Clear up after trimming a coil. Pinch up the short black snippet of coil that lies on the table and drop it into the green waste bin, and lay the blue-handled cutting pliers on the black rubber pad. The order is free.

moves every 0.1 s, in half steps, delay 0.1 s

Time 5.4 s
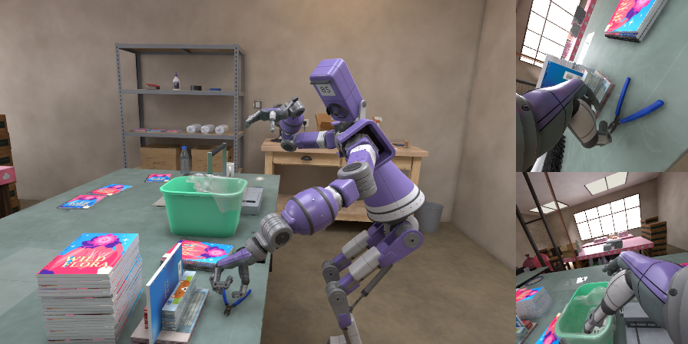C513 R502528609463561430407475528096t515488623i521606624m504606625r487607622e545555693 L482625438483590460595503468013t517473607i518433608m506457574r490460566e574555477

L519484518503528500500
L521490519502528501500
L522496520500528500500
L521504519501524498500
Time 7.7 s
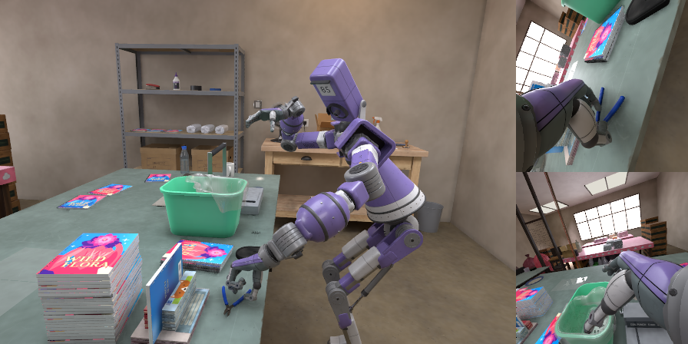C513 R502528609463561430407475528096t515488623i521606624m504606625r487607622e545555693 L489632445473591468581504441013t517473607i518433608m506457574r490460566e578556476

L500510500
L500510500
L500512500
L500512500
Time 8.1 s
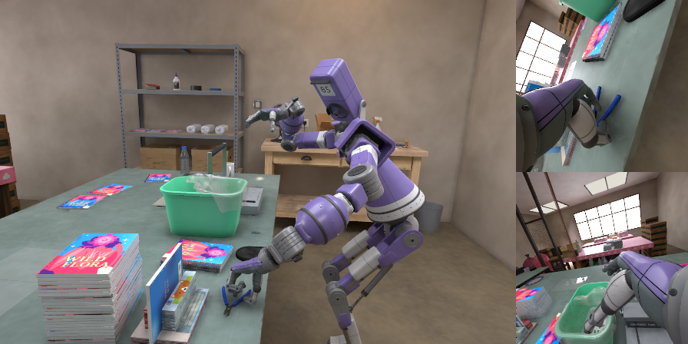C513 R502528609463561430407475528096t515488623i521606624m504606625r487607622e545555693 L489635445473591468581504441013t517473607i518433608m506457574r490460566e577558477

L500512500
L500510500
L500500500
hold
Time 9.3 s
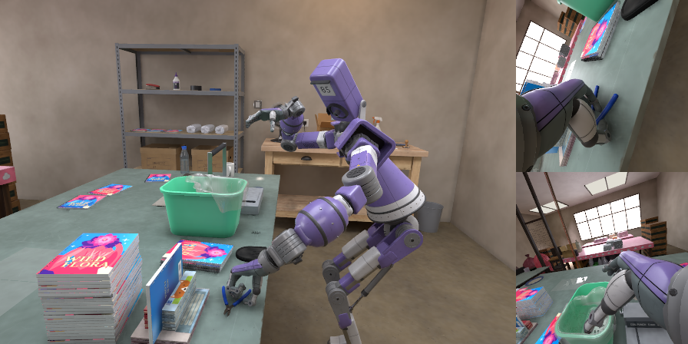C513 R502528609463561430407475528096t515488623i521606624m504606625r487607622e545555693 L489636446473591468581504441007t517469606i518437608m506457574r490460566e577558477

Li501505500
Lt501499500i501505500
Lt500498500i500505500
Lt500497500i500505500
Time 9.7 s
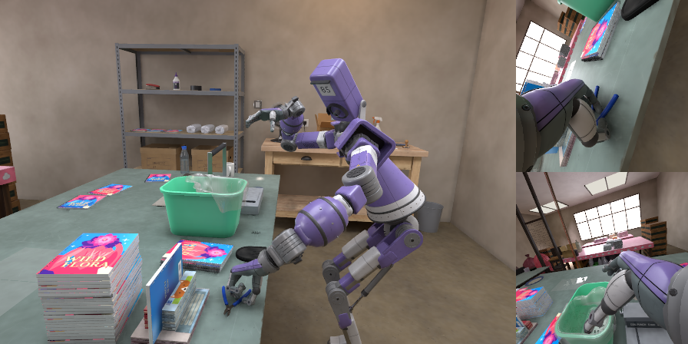C513 R502528609463561430407475528096t515488623i521606624m504606625r487607622e545555693 L489635446473591468581504441003t518467606i519442608m506457574r490460566e577558477

Lt500496500i501505500
Li501505500
Lt500499498i500503498
Lt501492495i501509494m500500497r500500498
Lt502485490i503514489r500500497
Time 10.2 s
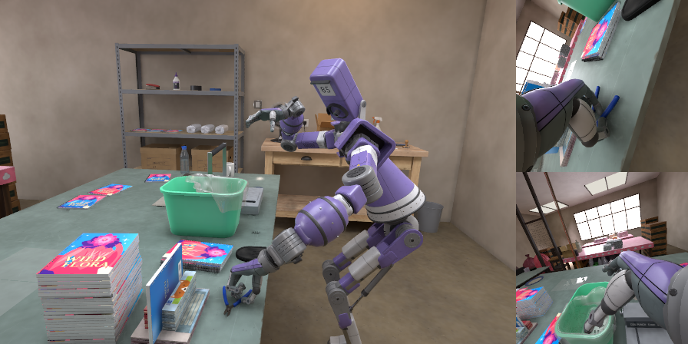C513 R502528609463561430407475528096t515488623i521606624m504606625r487607622e545555693 L489635446473591468581504441000t517466607i519445608m506457574r490460566e577558477

Lt502486492i503512491m500500497r500500497
Lt501491495i502508495m500500497r500500497
L500496500t501493496i502507496m500500497r500500497
L500490500i501507496m500500497r500500497
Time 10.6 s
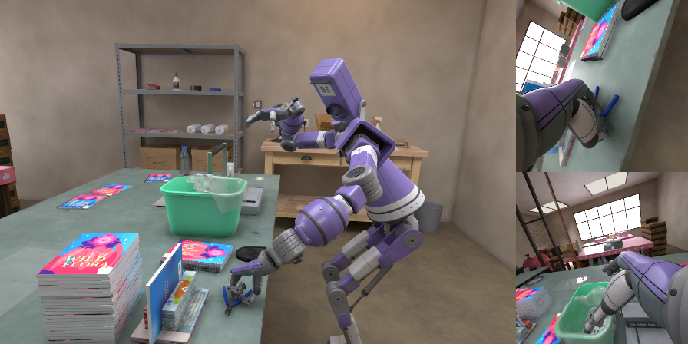C513 R502528609463561430407475528096t515488623i521606624m504606625r487607622e545555693 L489635446473591468581504441000t518465606i519445608m506456570r490460562e577558477

L500482500m500500497r500500497
L500474500
L500462500m500500497r500499497
L500452500
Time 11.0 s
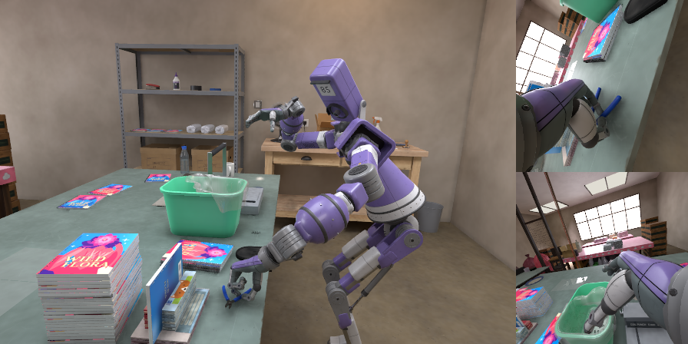C513 R502528609463561430407475528096t515488623i521606624m504606625r487607622e545555693 L489631446473591468581503441000t518465606i519445608m506456567r490460559e579554476

L501444498t501492496i502508495m500500497
L500446500t501490495i502510494m500499498r500499499
L500464500t501488494i502511492
Lt502487493i502513491m500499499r500499499
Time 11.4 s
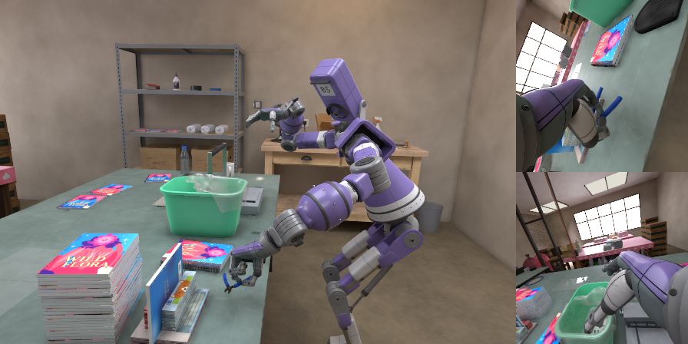C513 R502528609463561430407475528096t515488623i521606624m504606625r487607622e545555693 L489620445473591468581504441000t518464605i520445608m506456563r490458557e582549474

Lt502486492i502515489
Lt502484491i502516488
L500498503t503484491
L502488517
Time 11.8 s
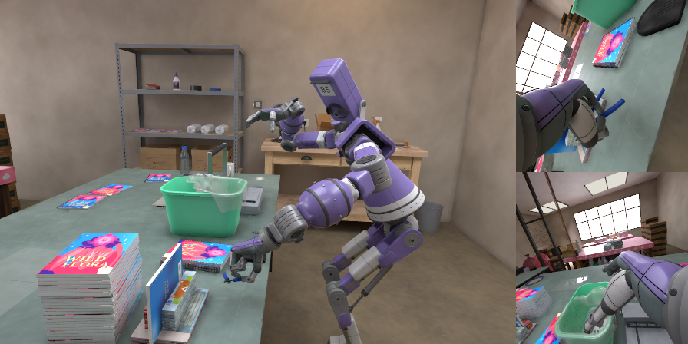C513 R502528609463561430407475528096t515488623i521606624m504606625r487607622e545555693 L489619446473591468581504441000t517464605i519445608m506455563r490457556e582549474

L507476536500504500500
L511468557500506500500
L513466571500508500500
L514468585500510500500
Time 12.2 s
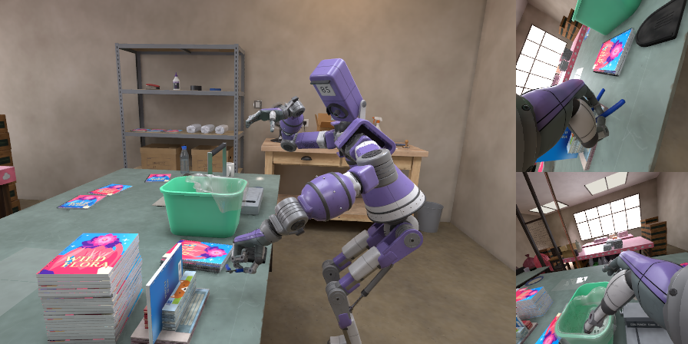C513 R502528609463561430407475528096t515488623i521606624m504606625r487607622e545555693 L491614455472591468579503439000t517464605i519445608m506455563r490457556e588541473

L516472596501512498500
L518478600501514498500
L518486600500514500500
L518494600502514501500e509482502
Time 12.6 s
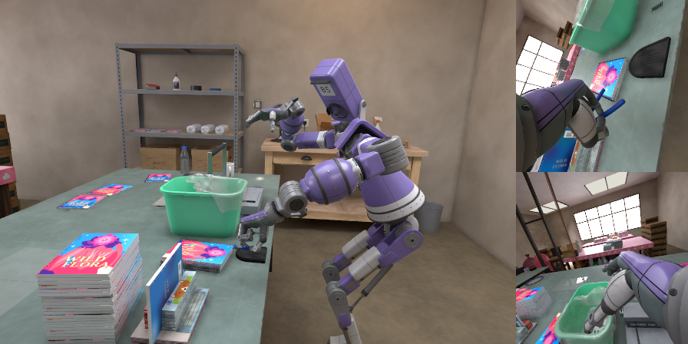C513 R502528609463561430407475528096t515488623i521606624m504606625r487607622e545555693 L494608476469591471573503432000t517464605i519445608m506455563r490457556e592532473

L516504602503514500500
L516516599501512498500
L517532595501512498500
L514546580502508501500t503486493i504515488r500499500
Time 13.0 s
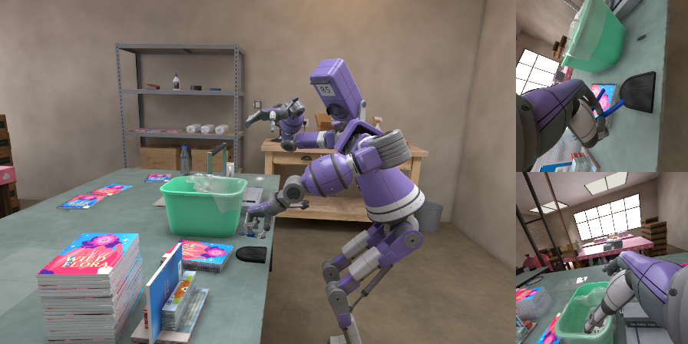C513 R502528609463561430407475528096t515488623i521606624m504606625r487607622e545555693 L498610497467591474566503425000t517464605i519445608m506455563r490457556e591532474

L509558563502506501500t503491496i503512492m500499499r499499499
L508560542t502495498i502508494
L506560525
L503550512
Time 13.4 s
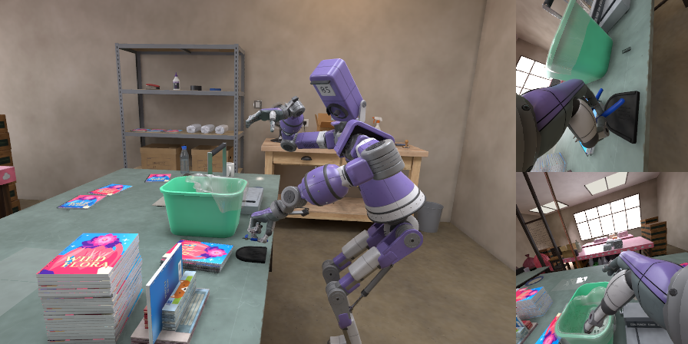C513 R502528609463561430407475528096t515488623i521606624m504606625r487607622e545555693 L500623510466591476563503423000t518464606i519446608m506454562r489456555e587542473

L501544506m500501501
L502530501
L502522501
L500512500
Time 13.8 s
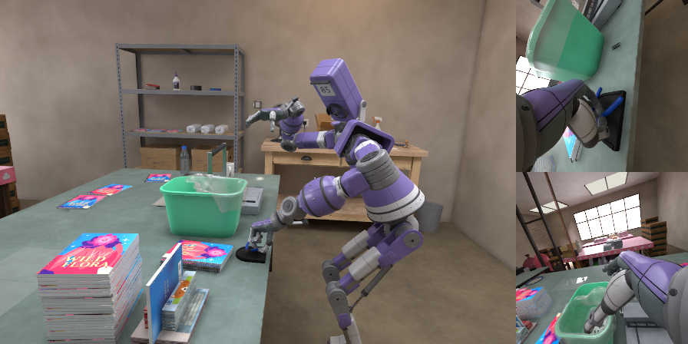C513 R502528609463561430407475528096t515488623i521606624m504606625r487607622e545555693 L500631511466591476563504423000t518465606i520446608m506455563r489456555e585547474

hold
hold
hold
Lt500496498i500504497
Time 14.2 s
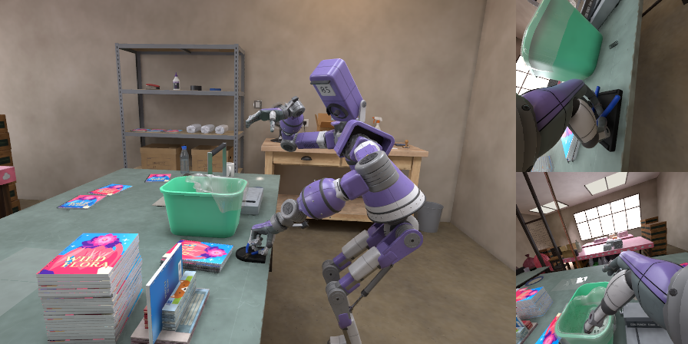C513 R502528609463561430407475528096t515488623i521606624m504606625r487607622e545555693 L500632511466591476563504423000t518465606i520446607m506455563r489456555e585547474

Lt500499500i500501500
Lt500501500i500499500
Lt500502500i500499500
Lt500503500i500498500
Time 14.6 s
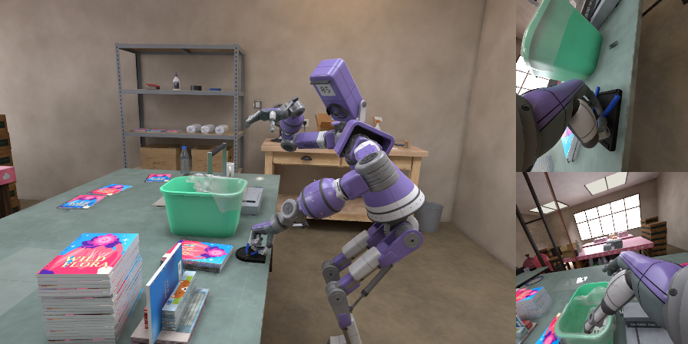C513 R502528609463561430407475528096t515488623i521606624m504606625r487607622e545555693 L500632511466591476563503423001t518466606i519445608m506455563r489456555e585547474

Lt500503500i500497500
Lt499507500i499490500m500501504r500502504
Lt499505500i498490500m500501506r500501505
Lm500500507r500500506
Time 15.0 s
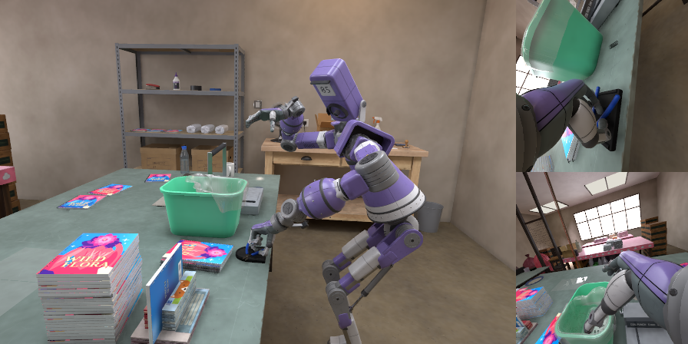C513 R502528609463561430407475528096t515488623i521606624m504606625r487607622e545555693 L500632511465591476563504423010t518472606i519438608m506456565r489458557e585547474

Lm500500506r501501506
L500492503500502500500t500499500m500500505
L499472507500508500500r501502504
L499456517498516499500m500500502
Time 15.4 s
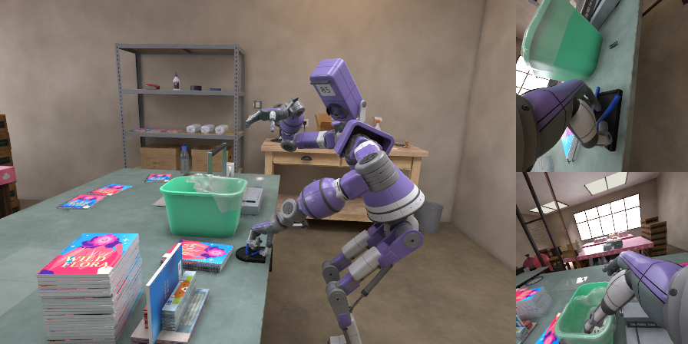C513 R502528609463561430407475528096t515488623i521606624m504606625r487607622e545555693 L500631511465591476562504422013t517473606i517433608m506456573r490459564e585545474

L500448538500522497500
L501454560500528497500m500500501
L502464572500534497500
L500474581501536498500
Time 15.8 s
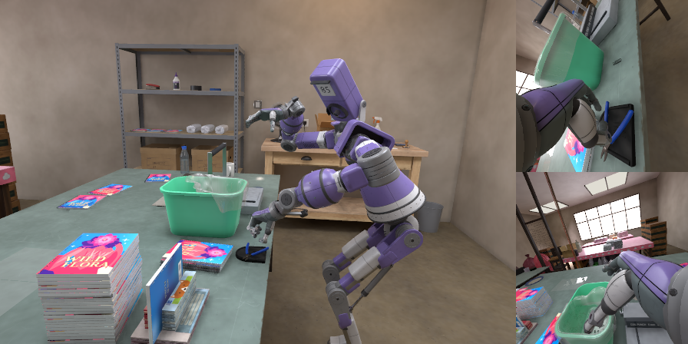C513 R502528609463561430407475528096t515488623i521606624m504606625r487607622e545555693 L500620521463591482547502412013t517472606i517433608m506456574r490460566e584545474

L498484580501536498500
L498494583500538497500
L497504582500536497500e457556519
L497512582500534497500
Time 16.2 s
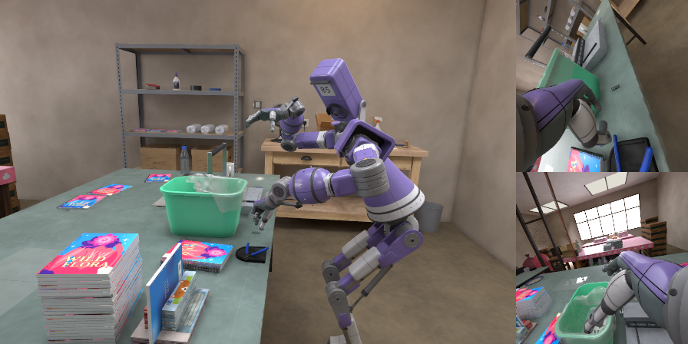C513 R502528609463561430407475528096t515488623i521606624m504606625r487607622e545555693 L500618540461592493521502402013t517472606i517433608m506456574r490460566e577556477

L495518578500530497500
L498526567500526497500
L495532555501522498500
L496534538501514498500
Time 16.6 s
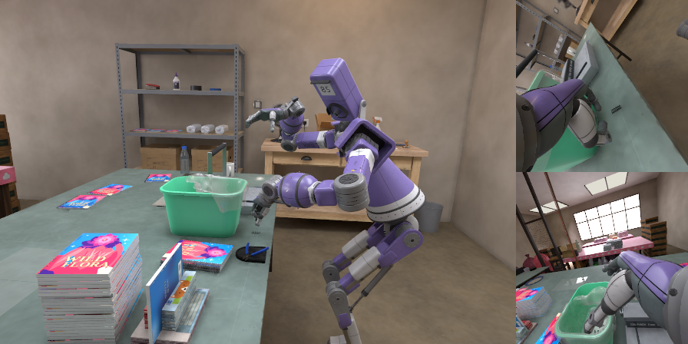C513 R502528609463561430407475528096t515488623i521606624m504606625r487607622e545555693 L499622556462593501499501400013t517472606i517433608m506456574r490460566e568568483

L497534523500506500500
L498526509500502500500
L499514502
hold
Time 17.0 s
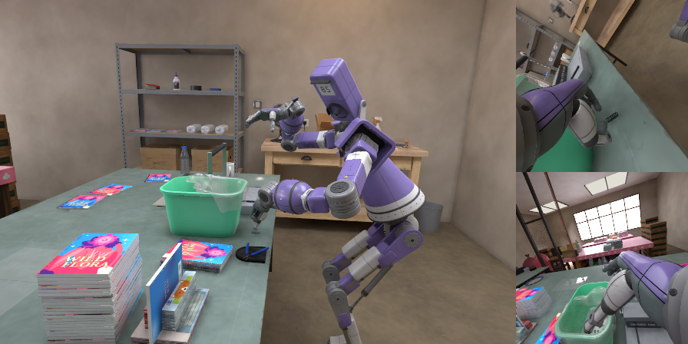C513 R502528609463561430407475528096t515488623i521606624m504606625r487607622e545555693 L498629560463593504494501400013t517472606i517433608m506456574r490460566e566572486

L500502500
hold
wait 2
L500502500500502500500
L499506502500506500500
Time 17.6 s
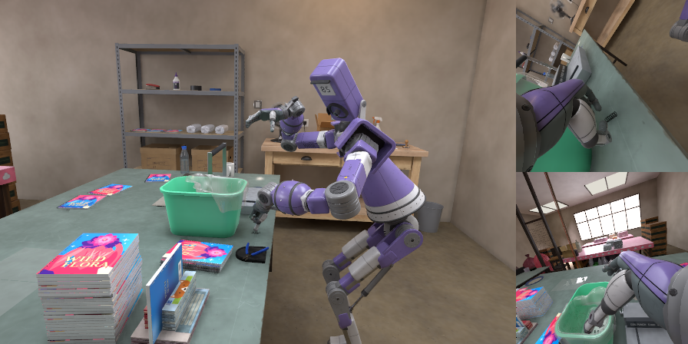C513 R502528609463561430407475528096t515488623i521606624m504606625r487607622e545555693 L498629560463593504494501400013t517472606i517433608m506456574r490460566e566573486

L499510502502510501500
L500510503502512501500
L500510503500512500500
L500510503500508500500
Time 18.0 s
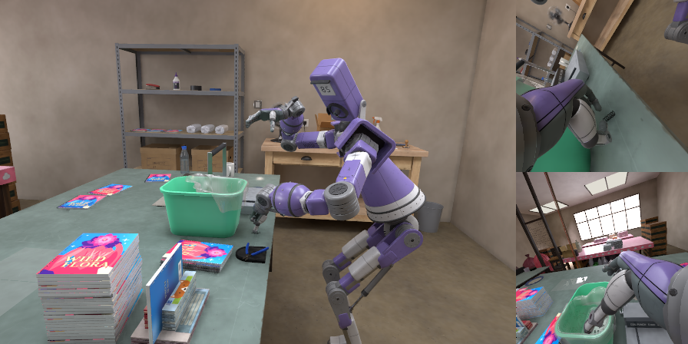C513 R502528609463561430407475528096t515488623i521606624m504606625r487607622e545555693 L498631561463593507486502401013t517472606i517433608m506456574r490460566e565574487

L499512502500504500500
L500512500
L500512500
L500512500
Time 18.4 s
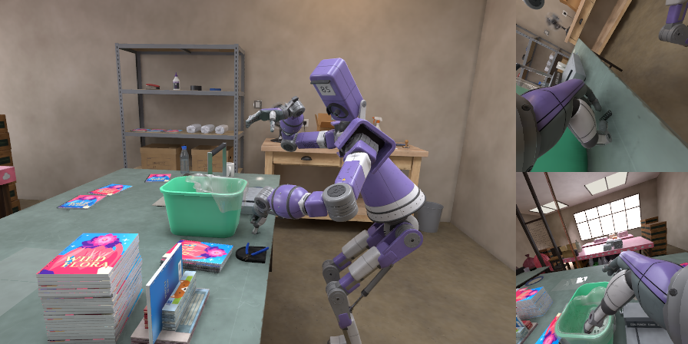C513 R502528609463561430407475528096t515488623i521606624m504606625r487607622e545555693 L498634561463593508483502401013t517472606i517433608m506456574r490460566e565575488

L500512500
L500510500
L500510500
L500512500
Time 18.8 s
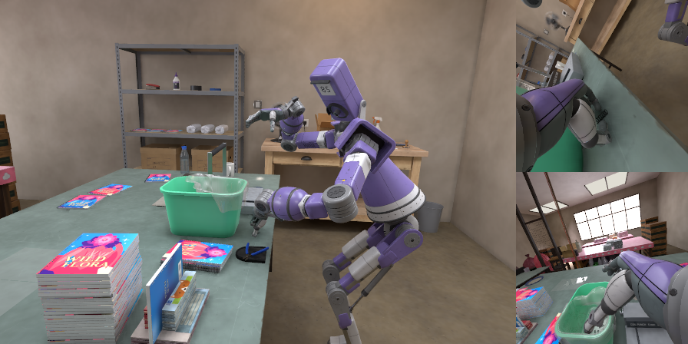C513 R502528609463561430407475528096t515488623i521606624m504606625r487607622e545555693 L498636561463592508484502401012t517472606i517434607m506456574r490460566e565576488

L500500500
hold
hold
hold
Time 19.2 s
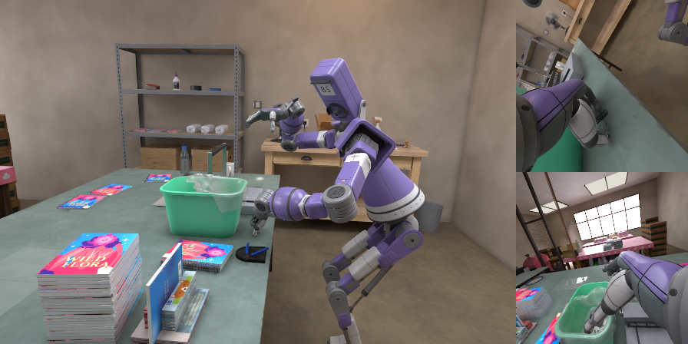C513 R502528609463561430407475528096t515488623i521606624m504606625r487607622e545555693 L498636561463593508484502401013t517472606i517433608m506456574r490460566e565576488

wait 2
Lt500495500i500505500
hold
L500500497
Li500505500
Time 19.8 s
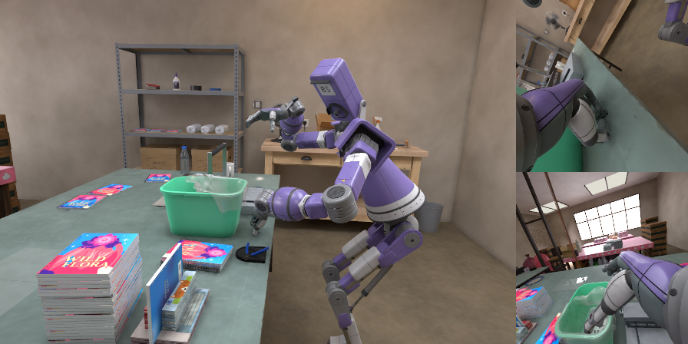C513 R502528609463561430407475528096t515488623i521606624m504606625r487607622e545555693 L498636561463593508483502401006t517468606i518438608m506456574r490460566e565576488

hold
Lt500499500i500505500
Lt500498500i500505500
Lt500497500
